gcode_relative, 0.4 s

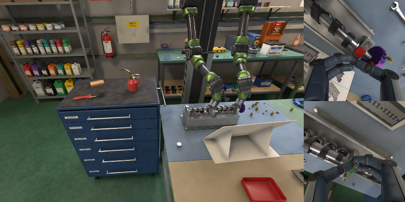R 533 -79 155, 2 -1 -100, 59 -81 1, 3, tips 0 -10 128, 12 7 129, -12 12 131. L 533 108 156, 1 -1 -100, -58 81 -1, 1, tips 0 8 129, 12 -12 130, -12 -8 130. Base. Camera 1364 -581 802, -83 4 -56, 6 100 -2

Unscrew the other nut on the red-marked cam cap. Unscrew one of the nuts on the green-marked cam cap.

T1 G91 G1 X0.1 Y-0.5 Z-0.3 A-0.1 B0.1 C20.7 S1.5
T1 M100 (thumb) 0.0 -7.7 4.4
T1 M100 (index) 0.0 3.5 1.3
T1 M100 (middle) 0.0 10.2 5.2
T2 G91 G1 X-0.4 Y-0.9 Z-0.1 A0.3 B0.2 C20.4 S0.0
T2 M100 (thumb) 0.0 8.2 5.2
T2 M100 (index) 0.0 -6.9 3.4
T2 M100 (middle) 0.0 -6.3 3.1
